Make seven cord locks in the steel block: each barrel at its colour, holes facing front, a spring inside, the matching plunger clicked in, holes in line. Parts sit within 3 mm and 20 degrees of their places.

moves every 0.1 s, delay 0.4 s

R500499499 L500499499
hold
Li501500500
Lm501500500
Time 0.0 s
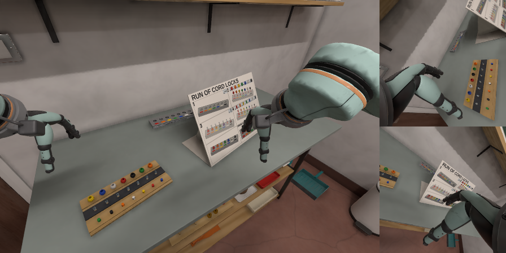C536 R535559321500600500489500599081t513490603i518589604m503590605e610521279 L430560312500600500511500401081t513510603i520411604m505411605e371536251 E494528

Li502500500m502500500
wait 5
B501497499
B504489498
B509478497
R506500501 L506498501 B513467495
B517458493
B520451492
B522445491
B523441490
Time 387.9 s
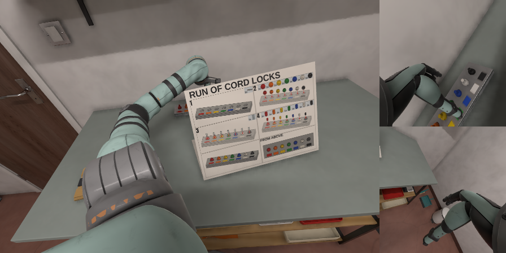C543 R600556230499600499588501547081t513490603i518589604m503590605e591520145 L504605418500600501477501403058t513509604i513413605m505463563e443574347 E562539

L493493502512506510500t500495494
L490493503512505510500t500495493i500499498
L488492504513505510500t500495493i500503494
L487491505513506510500t500495495i500504494
L487491505512506510500t500495497i500504494
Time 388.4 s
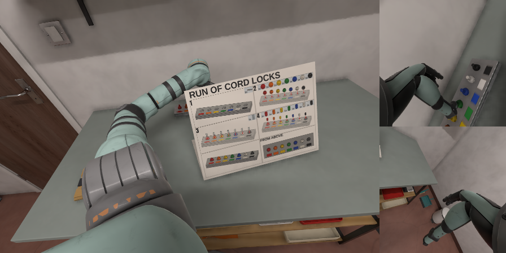C543 R600556230499600499588501547081t513490603i518589604m503590605e591520145 L501604419487598517469512406043t513497599i513421606m505463563e440573346 E562539

L487491505512506510500t500495499i500503494
L488492504513506510500t500495500i500504494
L489493503513506510500t501495500i500504494
L491494502513506510500t501496500i500504496
L493496502512505509500i500505498
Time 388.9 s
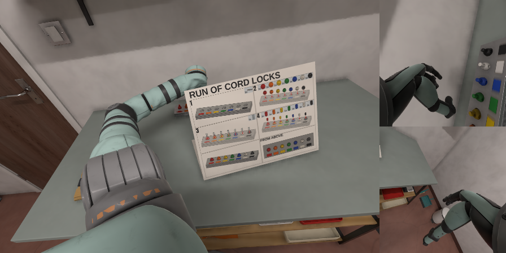C543 R600556230499600499588501547081t513490603i518589604m503590605e592520145 L494600423472587541455526415032t513489591i513425598m505463563e434571344 E562539

L495497501510504508500i500505500e495497498
L496497500508503506500i501505500
L498497499504502503500i501505500
Li501505500
Lt499504500i500505500
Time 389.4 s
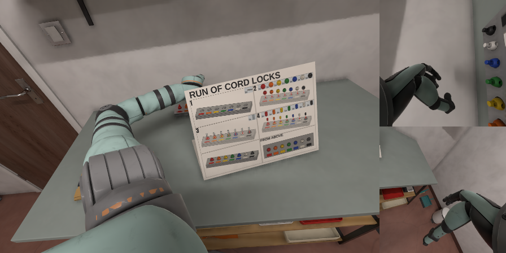C543 R600556230499600499588501547081t513490603i518589604m503590605e592520145 L489597426463569563441535427023t514483591i513433591m505463563e429569342 E562539

Li500505500
L499498499501500500500i500505500
Li501505500
Li501505500
Li500505500
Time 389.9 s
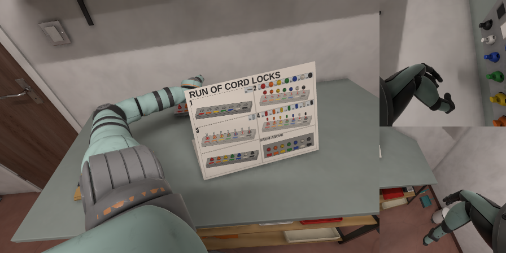C543 R600556230500600499588501547081t513490603i518589604m503590605e592520145 L488596426462564567438536431020t513485591i514440592m505463563e428568341 E562539

Li500505500
Li500505500
Li500505500
Li500505500
Li500505500
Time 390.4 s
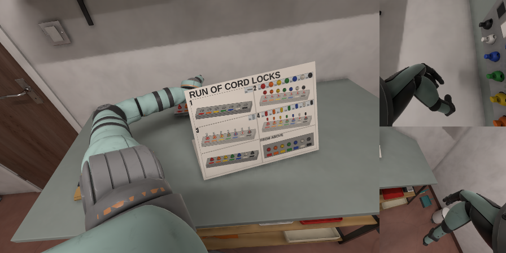C543 R600556230499600499588501547081t513490603i518589604m503590605e592520145 L488596427462563568437536431018t513487591i515448592m505463563e428568341 E562539

Li501505500
Lt501495499i501504498m500500499
Lt500498500i500502499m500500499
Lt501495500m500501500
Lt501495500m500500501
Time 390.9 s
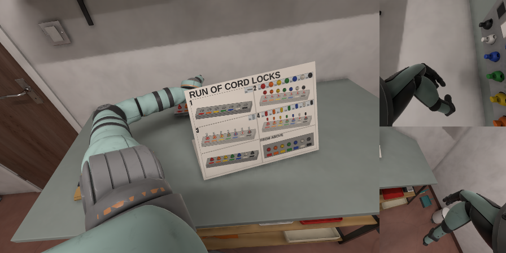C543 R600556230499600499588501547081t513490603i518589604m503590605e592520145 L488596427462563568438536431015t513487591i516455592m505463563e428568341 E562539

Lt501495500
Lt501495500
Lt500495500
Lt500495500
Lt500495500
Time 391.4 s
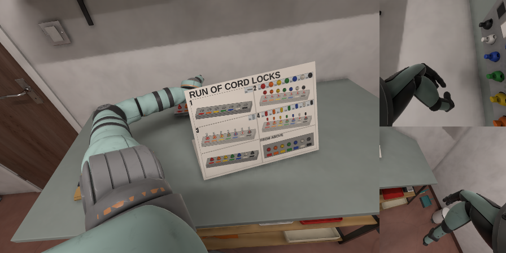C543 R600556230499600499588501547081t513490603i518589604m503590605e592520145 L488596427462563568438536431007t514480591i516457591m505464563e428568341 E562539

Lt500494500
L498499498t500494500
L496500497t500494499
L492501496497499498500t500495499
L489502495492499496500t500495500
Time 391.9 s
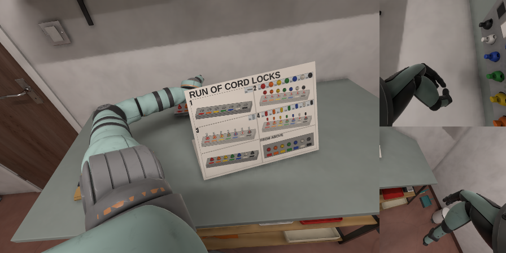C543 R600556230499600499588501547081t513490603i518589604m503590605e592520145 L488596427462563568438536431000t515473591i516457591m505464563e428568341 E562539

L486504495489499493500t500497500
L483505494486499491500t501498499i501503499m500500498
L480507493484498491500i501504498m500500497
L477509492484498491500
L476510492484498490500t500498498m500500497
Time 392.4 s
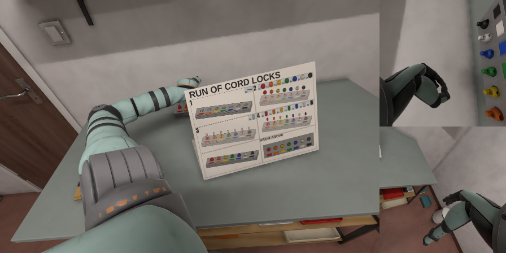C543 R600556230499600499588501547081t513490603i518589604m503590605e591520145 L485598425464570562440533428000t514466591i516456592m505463563e425568340 E562539

L477511492484498490500
L480511494485499491500m500500498e492487496
L483511495485499491500e496488499
L488511497484498490500e501494502
L493510499484498490500i500502499
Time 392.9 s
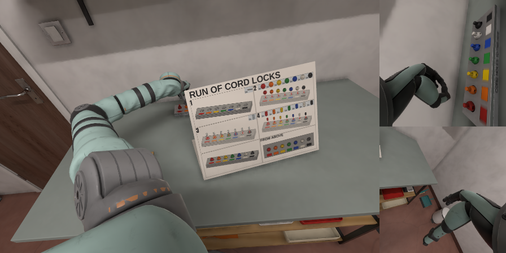C543 R600556230499600499588501547081t513490603i518589604m503590605e592520145 L473605421478590537447521418000t515467591i516458591m505463559e418563335 E562539

L497508499486499492500t500498499
L498505500489499494500
L499501499494499496500i500501499
hold
L500498498t501499499
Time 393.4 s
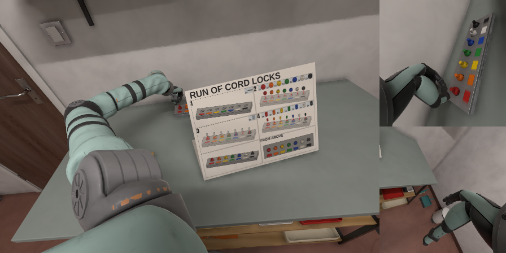C543 R600556230500600499588501547081t513490603i518589604m503590605e592520145 L468613419496600506452503412000t514467590i516458591m505463558e417559335 E562539

hold
hold
L500501499
L500505499499500500500t500498499
L499507499
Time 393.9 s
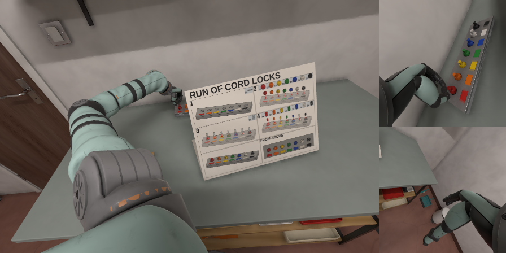C543 R600556230500600499588501547081t513490603i518589604m503590605e592520145 L468614418500600501453500412000t514467590i516458591m505463558e418560336 E562539

L499507499
L499506499
L499506499t501493497i501506497
L499507499t502487493i503511493m500500499
L498509500500500500500t503483490i503515490m500500498
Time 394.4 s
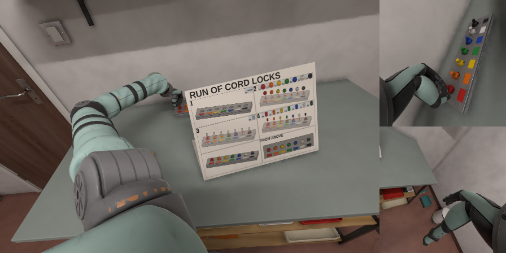C543 R600556230499600499588501547081t513490603i518589604m503590605e592520145 L468617419500600500453499412000t515467590i516458591m505463558e419561336 E562539

L498511501m500500497
L498513501
Lm500500498
Lt503484491m500499498
hold
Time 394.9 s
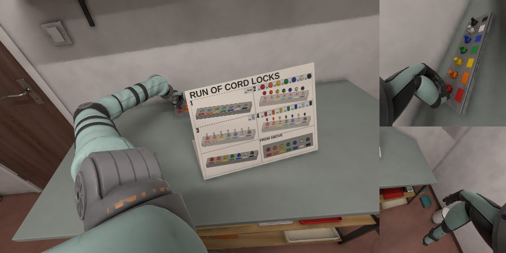C543 R601557231499600500588501547081t513490603i518589604m503590605e592520147 L468618420500600501453501412000t514466589i516458590m505463556e419563338 E562539

hold
L497505500
L498496499
L498491499
L499488499
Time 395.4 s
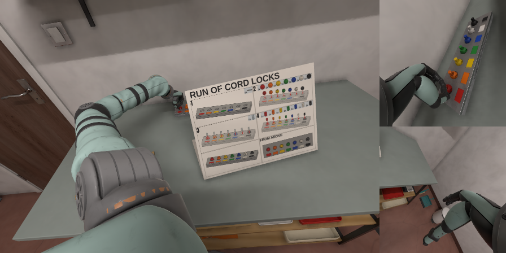C542 R601557231499600500588501547081t513490603i518589604m503590605e592520147 L468619420500600501453501412000t514466589i517458589m505462553e420563339 E562539

L502488497t503483489i503514489
L507491497
L513494498
L517497499
L516498500
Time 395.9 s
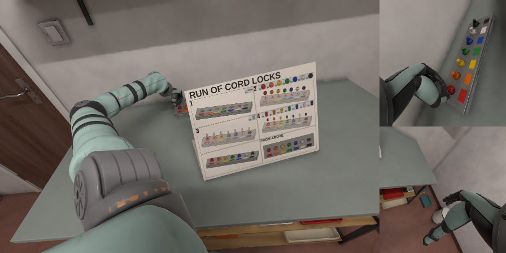C543 R600556230500600499588501547081t513490603i518589604m503590605e592520145 L468615418500600500453500412000t514466590i516459591m505462553e418560336 E562539

L512498500t503484489m500500499
L505498498t502489493i502510493m500500498
Lt501494496i501505496
L500498498t501499499i501500499m500499498
Lt500500499m500500501
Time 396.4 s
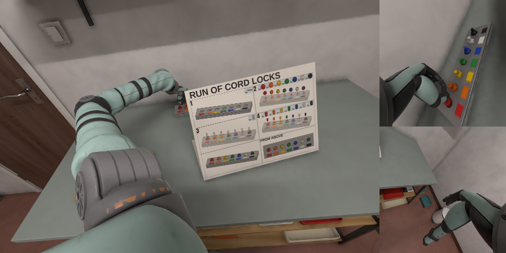C543 R600556230499600499588501547081t513490603i518589604m503590605e592520145 L476614419500600500453500412000t514466590i516459591m505462553e422559339 E562539

Lm500500503
L500501499m500501505
L500505499
L499506499m500501503
L499506499
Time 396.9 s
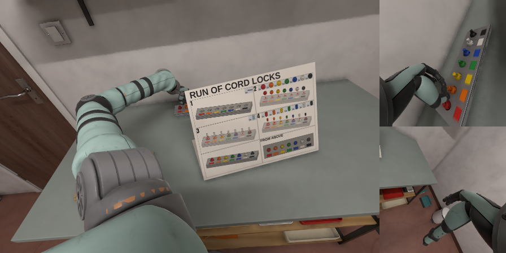C543 R600556230500600499588501547081t513490603i518589604m503590605e592520145 L476614419500600500453500412000t514467590i517458591m505462552e422559340 E562539

L500506498m500500501
L500506499t501494497i500505497m500500501
L499507499500501500500t502488493i501511493
L498509500t503484491i502514490m500500498
L497511501500500500500
